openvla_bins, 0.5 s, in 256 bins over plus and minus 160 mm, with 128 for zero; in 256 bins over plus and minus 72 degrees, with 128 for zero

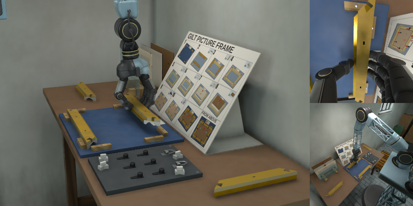R -66 3 1517, 10 93 34, 93 -22 31, 36, tips 0 -33 176, 30 27 178, 0 27 178, -30 26 178. Base. Camera 538, 0 -95 -31

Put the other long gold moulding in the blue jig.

134 137 121 128 128 128 36 128 128 128 128 128 128 128 128 128 128 128 128 128 128 128
